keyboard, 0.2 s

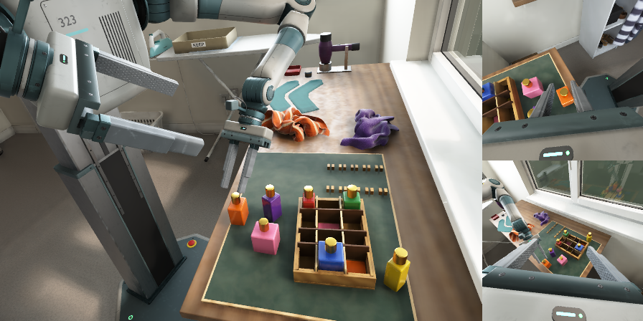R -116 177 394, 67 60 43, 33 28 -90, 128. L -97 503 620, -37 74 -56, -84 0 54, 42. Camera 636, -8 56 82, 99 15 0

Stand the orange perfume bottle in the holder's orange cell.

L> f1
